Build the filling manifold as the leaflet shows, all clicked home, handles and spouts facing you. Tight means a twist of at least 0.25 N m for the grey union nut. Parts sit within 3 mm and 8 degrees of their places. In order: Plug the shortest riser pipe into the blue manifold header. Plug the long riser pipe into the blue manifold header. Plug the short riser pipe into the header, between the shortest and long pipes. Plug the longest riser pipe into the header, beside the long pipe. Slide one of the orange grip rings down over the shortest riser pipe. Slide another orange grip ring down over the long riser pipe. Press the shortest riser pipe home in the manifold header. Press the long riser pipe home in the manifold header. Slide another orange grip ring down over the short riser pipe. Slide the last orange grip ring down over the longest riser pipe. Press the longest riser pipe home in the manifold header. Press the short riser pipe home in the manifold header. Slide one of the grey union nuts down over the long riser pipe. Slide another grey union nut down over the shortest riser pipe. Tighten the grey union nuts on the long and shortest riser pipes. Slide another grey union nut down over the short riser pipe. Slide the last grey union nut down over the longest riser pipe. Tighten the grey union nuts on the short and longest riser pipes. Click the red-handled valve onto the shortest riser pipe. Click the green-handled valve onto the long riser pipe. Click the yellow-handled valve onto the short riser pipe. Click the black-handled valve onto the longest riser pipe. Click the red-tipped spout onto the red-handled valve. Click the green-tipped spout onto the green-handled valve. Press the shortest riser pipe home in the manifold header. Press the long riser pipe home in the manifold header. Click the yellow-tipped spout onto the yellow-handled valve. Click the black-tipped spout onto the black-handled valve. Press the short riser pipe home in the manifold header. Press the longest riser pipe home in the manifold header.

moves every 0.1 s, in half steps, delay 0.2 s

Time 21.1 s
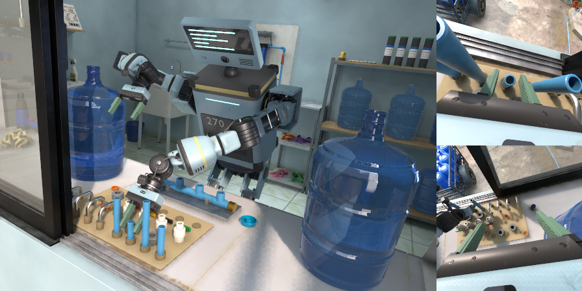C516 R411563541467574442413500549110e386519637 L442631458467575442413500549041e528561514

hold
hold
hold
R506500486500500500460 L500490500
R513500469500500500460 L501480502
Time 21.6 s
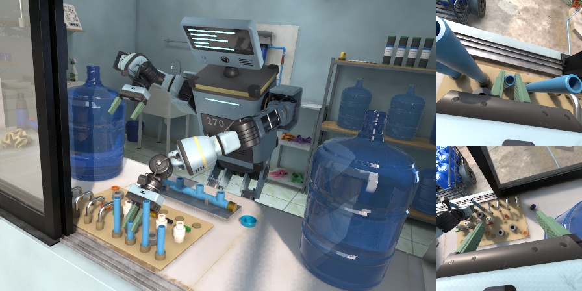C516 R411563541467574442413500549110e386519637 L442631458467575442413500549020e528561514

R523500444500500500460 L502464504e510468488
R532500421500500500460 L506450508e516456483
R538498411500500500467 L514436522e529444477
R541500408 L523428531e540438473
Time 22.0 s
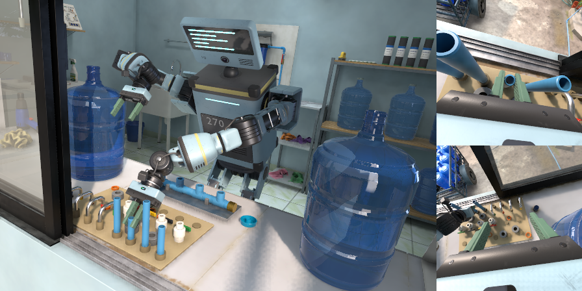C516 R414563534467574442413500549077e388517629 L442626459467574442413500549020e530557512

R540514410 L539430528e551440472
R534528418 L554436518e564444472
R529550425 L571446502e578448472
R526568435 L583458487
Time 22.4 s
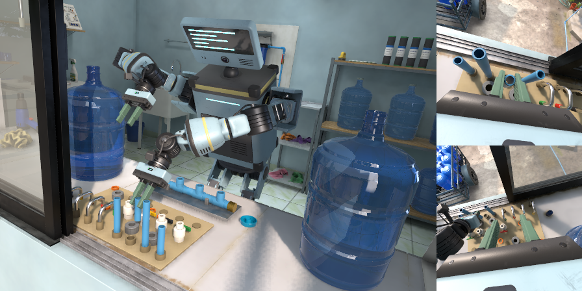C516 R422564514467575442413500550044e396514608 L448612464467574441413500549020e538544506

R523578439 L590460479
R524584441e532546439 L591462476500500500500
R524586441e537546441 L588464475
R523586444e539550444 L580468477
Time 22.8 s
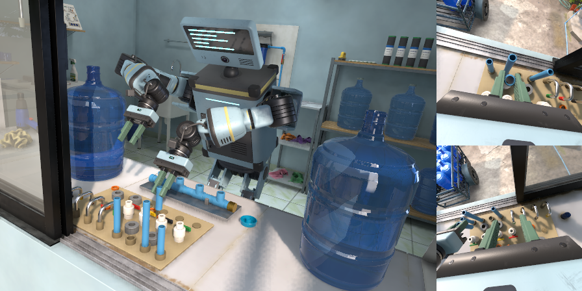C516 R429578499467575442413500549044e404521593 L465601463467574442413500549020e557535501

R521584444e541556448 L559478484
R521584444e544562451 L538484490
R517584453e539560462 L518494495500500500500
R512584467e536558469 L505498497
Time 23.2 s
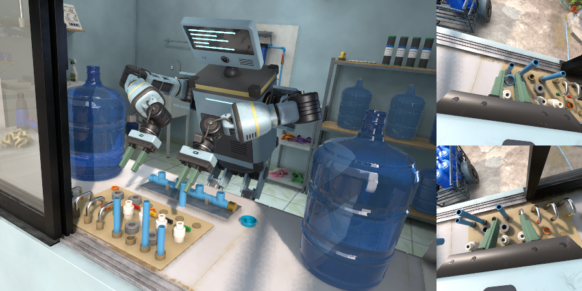C516 R434597486467574442413500549044e413532580 L482594458467574441413500549020e574531499

R506574481e524550481
R501562493e513538491
R498544501
R500526500
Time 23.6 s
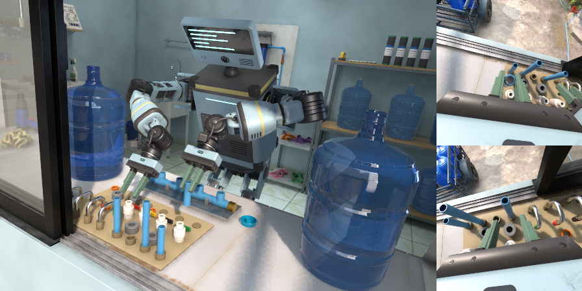C516 R437614478467574442413500549044e421544572 L484593457467574442413500549020e576530499

R500510500
hold
hold
hold
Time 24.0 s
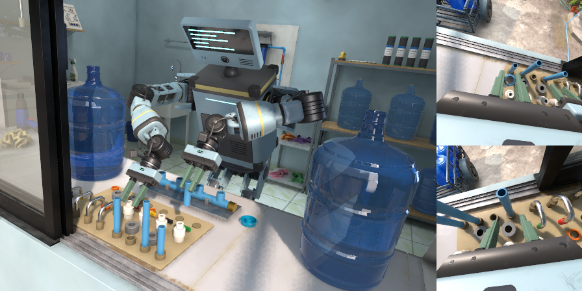C516 R437621477467574442413500549044e422549572 L484593457467574441413500549020e576530499

hold
R494506492
R488514481
R483522471
R479526463
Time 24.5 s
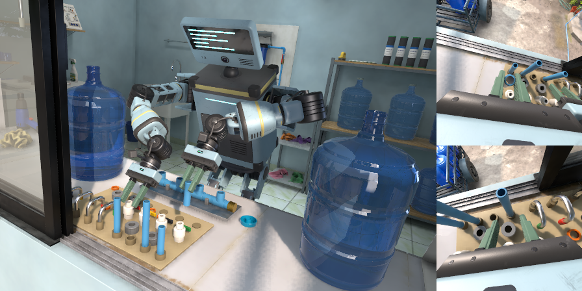C516 R437621477467574442413500549044e422549572 L484593457467574441413500549020e576530499

R479526463501498497500
R484522468
R486516476500500500500
R492510484
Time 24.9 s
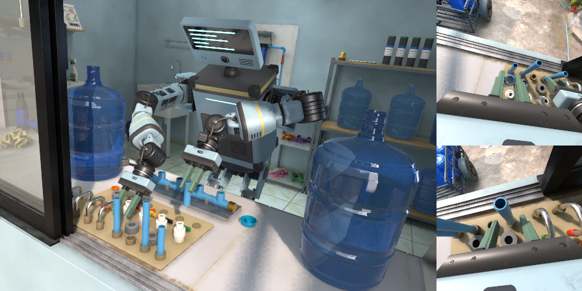C516 R433627469468575442413500549044e427556569 L484593457467574441413500549020e576530499

hold
R499500498
hold
R500500500500500500460
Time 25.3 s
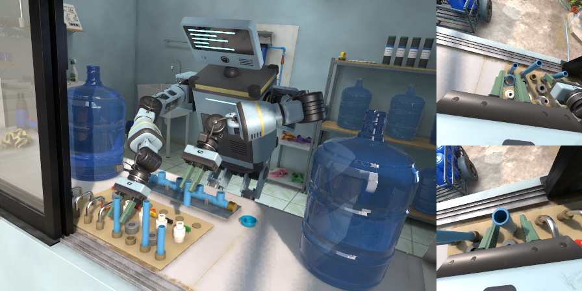C516 R431629466468575442413500549044e432560568 L484593457467574441413500549020e576530499

R500500500500500500460
R500500500500500500460
R500500500500500500470
hold
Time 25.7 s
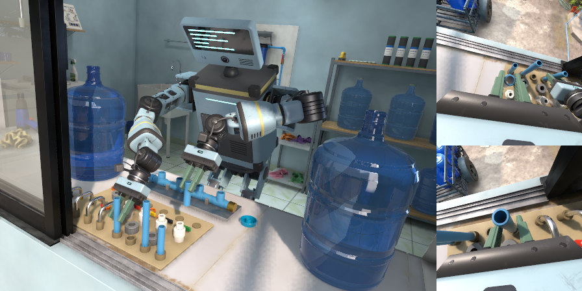C516 R431629466468575442413500548023e432559568 L484593457467574441413500549020e576530499

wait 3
R500492500
R500478500
R498458501e488466499
R499442503
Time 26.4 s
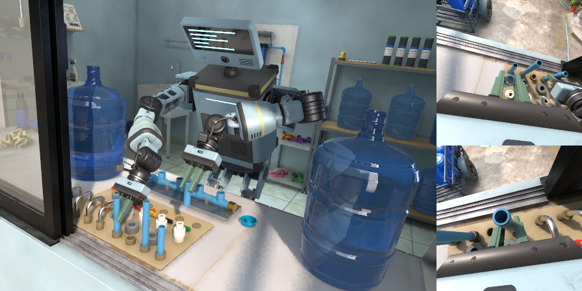C516 R431628466468575442413500548020e432559568 L484593457467574441413500549020e576530499

R496422511
R493412522
R487406531e455428525
R482404540
